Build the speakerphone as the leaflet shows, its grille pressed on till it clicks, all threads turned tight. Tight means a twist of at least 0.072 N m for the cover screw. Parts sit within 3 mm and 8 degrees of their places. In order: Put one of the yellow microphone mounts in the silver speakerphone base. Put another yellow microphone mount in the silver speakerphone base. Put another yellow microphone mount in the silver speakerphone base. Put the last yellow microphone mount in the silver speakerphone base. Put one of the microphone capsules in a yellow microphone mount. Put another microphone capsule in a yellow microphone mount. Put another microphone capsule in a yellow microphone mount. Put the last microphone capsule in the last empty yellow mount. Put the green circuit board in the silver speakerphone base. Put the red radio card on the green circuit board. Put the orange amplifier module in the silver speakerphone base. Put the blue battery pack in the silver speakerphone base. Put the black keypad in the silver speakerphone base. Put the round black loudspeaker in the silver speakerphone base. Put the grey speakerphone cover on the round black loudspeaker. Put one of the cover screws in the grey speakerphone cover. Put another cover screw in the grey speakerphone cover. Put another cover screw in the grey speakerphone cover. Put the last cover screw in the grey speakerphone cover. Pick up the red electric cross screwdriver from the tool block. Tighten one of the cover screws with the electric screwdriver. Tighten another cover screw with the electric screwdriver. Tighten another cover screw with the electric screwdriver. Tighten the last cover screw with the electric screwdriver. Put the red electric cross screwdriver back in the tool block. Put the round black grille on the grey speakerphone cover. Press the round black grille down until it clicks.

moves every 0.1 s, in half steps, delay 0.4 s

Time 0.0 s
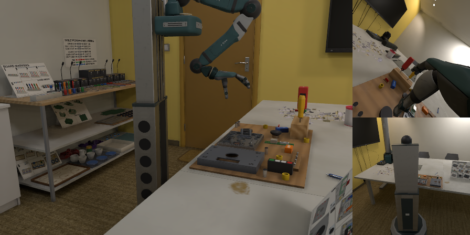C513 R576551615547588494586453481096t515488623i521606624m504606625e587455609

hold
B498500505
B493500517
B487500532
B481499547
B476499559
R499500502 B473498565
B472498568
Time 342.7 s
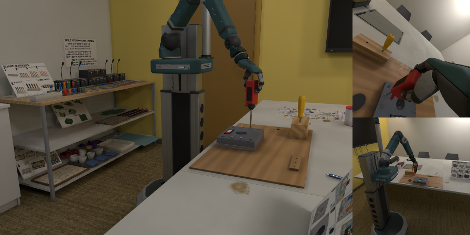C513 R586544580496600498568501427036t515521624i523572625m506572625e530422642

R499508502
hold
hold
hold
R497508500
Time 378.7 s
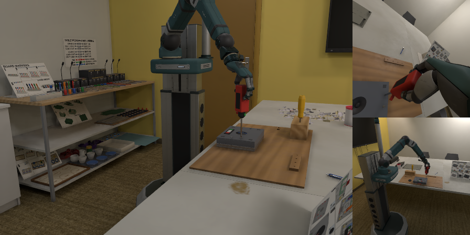C513 R566545539498600500545501411036t515520624i524571625m507571625e522435624

hold
hold
hold
hold
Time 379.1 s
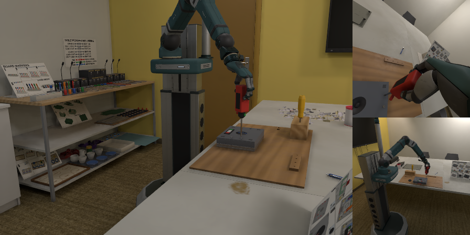C513 R566545539498600500545501411036t516520624i524571625m507571625e522435624

hold
hold
hold
hold
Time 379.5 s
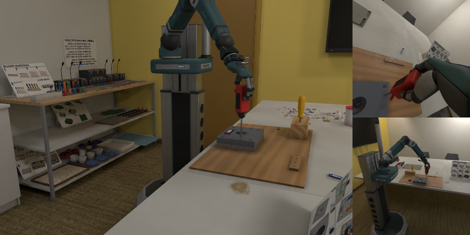C513 R566545539498600500545501411036t516520624i524571625m507571625e522435624

hold
hold
hold
hold
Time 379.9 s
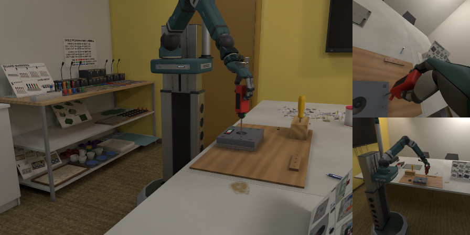C513 R566545539498600500545501411036t516520624i524571625m507571625e522435624

hold
hold
hold
hold
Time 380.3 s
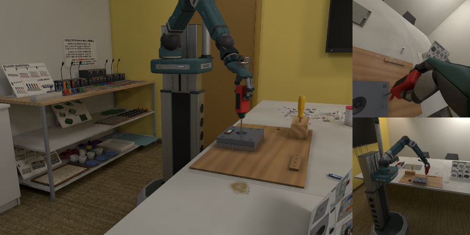C513 R566545539498600500545501411036t516520624i524571625m507571625e522435624

hold
hold
hold
hold
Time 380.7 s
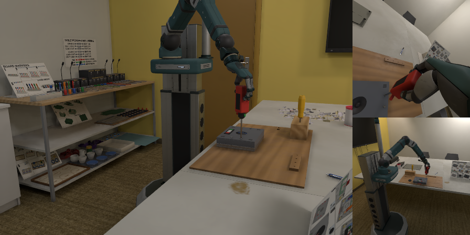C513 R566545539498600500545501411036t516520624i524571625m507571625e522435624

hold
hold
Rt510533490i497485496m499484495
R496506499
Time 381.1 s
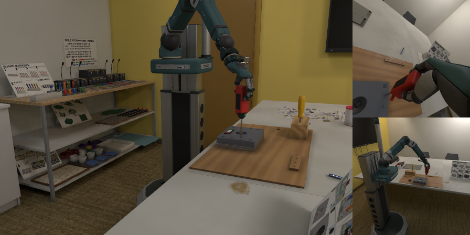C513 R566545539498600500545501411036t513520624i524570625m507572625e522435624

Rt511533489
R496504499
R496500499
hold
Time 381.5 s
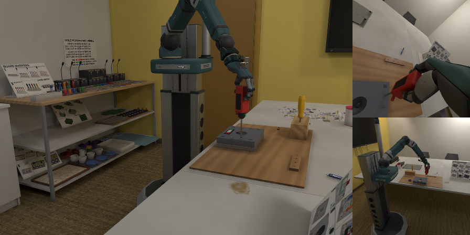C513 R566545540498600500545501411036t512521624i524570625m507572625e522435624

hold
R496498499
R496496499
R500496500499498502500
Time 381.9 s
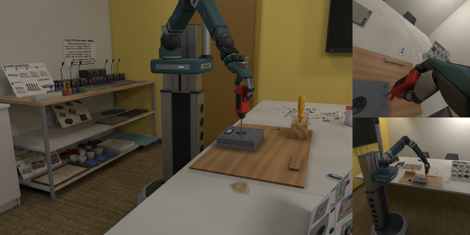C513 R566545540497600500545501411036t515521624i523571625m507572625e522435624

R503496502498494503500
R505496504498494503500
R503496502499494504500
R502496501
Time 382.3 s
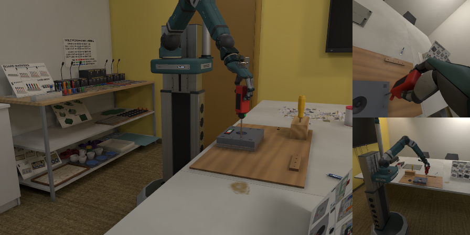C513 R566545540497600500546501411036t515521624i523571625m507572625e522435624

hold
hold
R498494499
hold
